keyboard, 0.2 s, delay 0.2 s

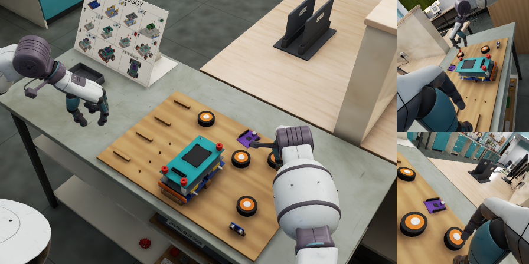R 245 1047 884, 0 100 5, 24 -5 97, 18, tips 21 31 153, 22 85 155, 9 54 92. L -311 910 914, -1 100 1, -99 -1 -11, 14, tips 21 -34 153, 23 -82 155, 9 -55 93. Base. Camera 1905, 0 72 69, 100 0 0

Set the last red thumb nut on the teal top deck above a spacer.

R> d25 f10 w14 x1
